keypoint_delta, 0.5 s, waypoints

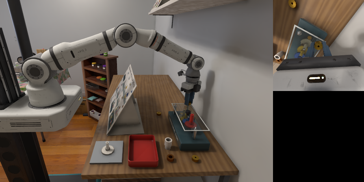R 293 403 796, -1 100 0, 82 0 58, 26. Base. Camera 1324, 0 39 92, 100 -1 0

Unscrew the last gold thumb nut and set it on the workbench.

R501499500497501481504501517 B500500500
